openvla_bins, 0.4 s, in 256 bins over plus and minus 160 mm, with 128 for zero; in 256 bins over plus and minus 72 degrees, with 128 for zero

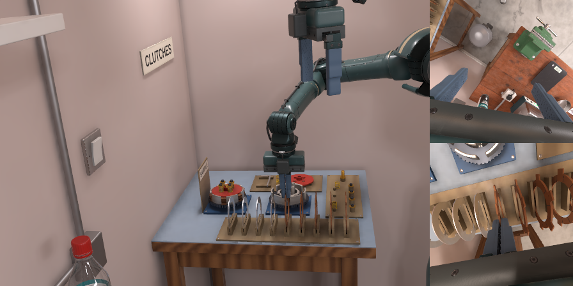R 202 142 1456, 10 94 32, 97 -2 -23, 2. L 175 -105 861, 9 95 31, 18 29 -94, 110. Base. Camera 724, -9 -95 -31

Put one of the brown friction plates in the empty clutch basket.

146 87 146 133 119 152 0 128 128 128 128 128 128 255 128 128 128
